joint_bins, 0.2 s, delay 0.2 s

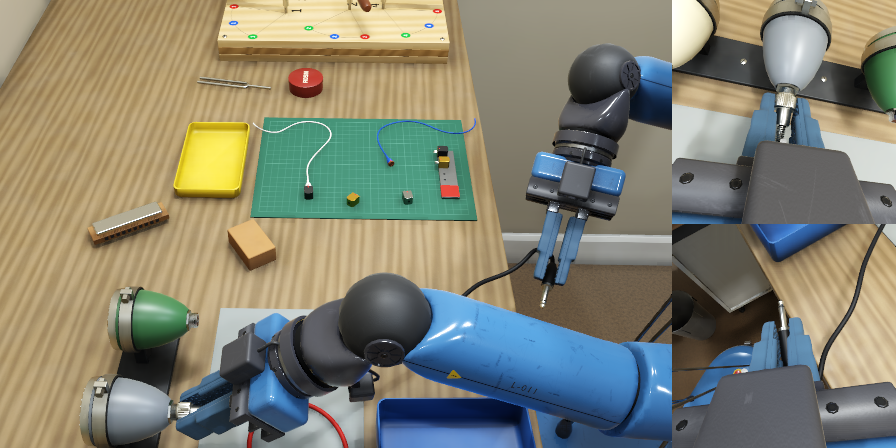R joints -17 -24 139 36 -80 -45, 333 -3 83, 30 70 -64, 92 -40 0, 11. L joints -7 18 92 -3 -61 6, 706 152 71, 76 -4 -65, -4 -100 2, 18. Torso joints 609. Base. Camera 593 554 709, -3 -71 -70, -100 4 0

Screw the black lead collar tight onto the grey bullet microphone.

128 128 128 128 128 128 0 109 132 101 48 130 129 22 128 128 128 128
